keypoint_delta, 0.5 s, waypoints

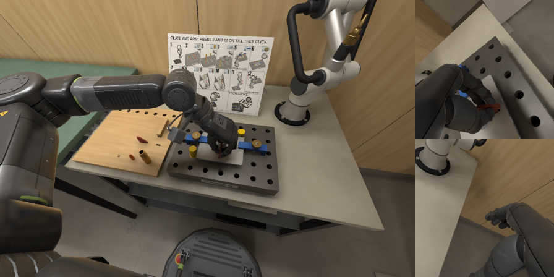R 469 253 102, 0 100 0, 37 0 93, 96, tips 15 -12 123, 21 106 124, 4 106 125, -13 107 122, -28 104 102. L 25 392 243, -5 100 1, -98 -5 19, 0, tips 14 -39 124, 23 -53 125, 5 -54 125, -10 -42 56, -22 -42 51. Base. Head 12 44. Camera 494, -3 80 60, 100 4 0

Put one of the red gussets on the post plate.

R500500500t500500500 L508505499491499502491501502t501485494i498508497m500508496r500500500l501501501 B500500500 E497499
